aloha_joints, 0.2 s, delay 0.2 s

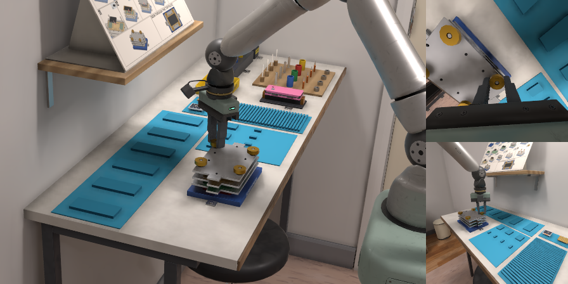R joints 25 34 14 101 -10 46 -60, 548 -135 81, 0 0 -100, 80 -60 0, 27. Torso joints 535. Camera 67 1387 839, 28 -86 -43, -94 -33 5
[0.442, 0.597, 0.239, 1.758, -0.179, 0.810, -1.048, 0.25, 0.535]

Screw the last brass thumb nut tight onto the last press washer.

[0.272, 0.582, 0.014, 1.762, -0.005, 0.794, -0.274, 0.19, 0.535]
